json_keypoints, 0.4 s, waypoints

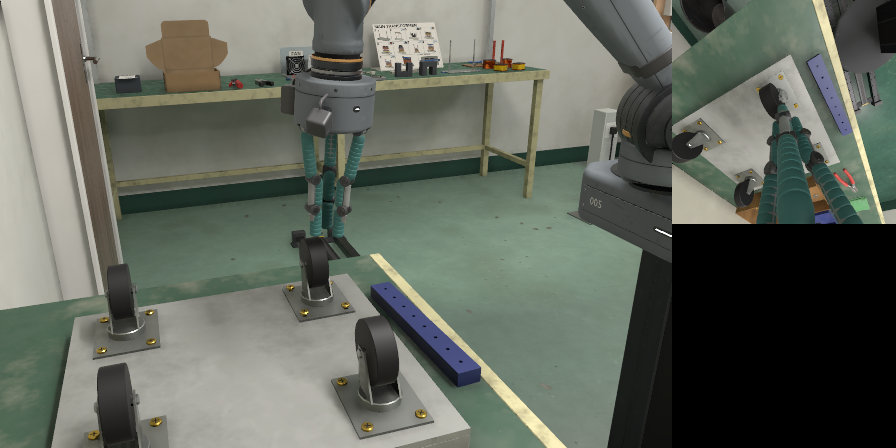R 556 -72 928, 7 -5 -100, -96 -26 -6, 20. Base. Camera 754 651 1215, -26 -90 -36, -96 29 -2
{"arm": {"points": [547.5, -65.8, 1048.0, 575.2, -66.8, 929.6, 537.1, -77.2, 927.4]}, "base": [0.0, 0.0, 0.000]}

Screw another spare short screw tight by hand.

{"arm": {"points": [566.1, -41.3, 1047.4, 582.2, -32.2, 927.2, 563.1, -66.8, 928.5]}, "base": [0.0, -0.6, 0.000]}
